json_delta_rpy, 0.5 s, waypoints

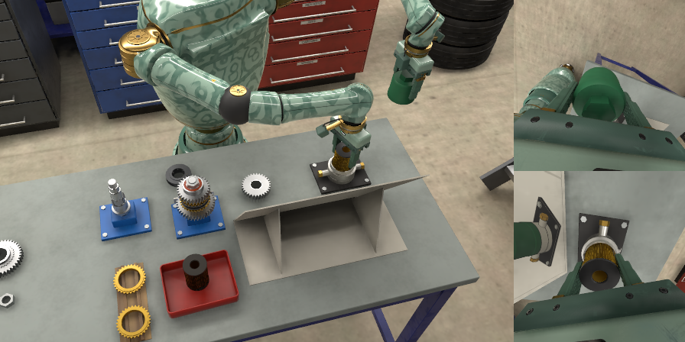R 549 63 88, 0 1 -100, -99 12 0, 56. L 528 324 180, 0 1 -100, 94 -34 -1, 77. Base. Camera 1036 -706 1105, -46 42 -78, 66 75 1

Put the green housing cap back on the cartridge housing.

{"right": {"position": {"x": 0.5, "y": 0.6, "z": -12.6}, "rotation": {"roll": -0.1, "pitch": -0.1, "yaw": 0.0}, "grip": 0.42}, "left": {"position": {"x": 0.0, "y": 0.0, "z": 0.3}, "rotation": {"roll": 0.1, "pitch": 0.0, "yaw": 0.0}, "grip": 0.61}, "base": {"forward": 0.0, "left": 0.1, "turn_left": 0.0}}
